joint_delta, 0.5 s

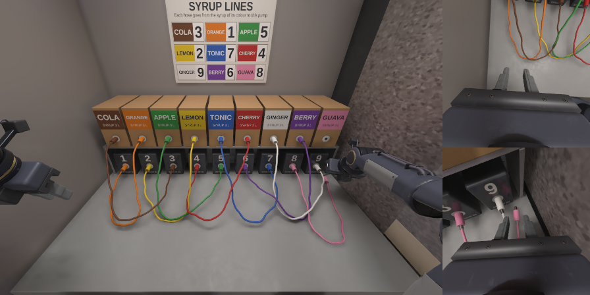R joints 14 18 -5 82 -20 34 4, 592 -453 72, 63 -19 -76, -29 -96 -1, 30. L joints -29 -21 -23 87 -28 86 -4, 342 386 218, 43 0 -90, 0 -100 0, 30. Torso joints 338. Base. Head 0 31. Camera 61 0 515, 86 0 -52, 0 -100 0

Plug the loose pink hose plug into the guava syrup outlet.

R515569493486501451501492 B500500500 E500501
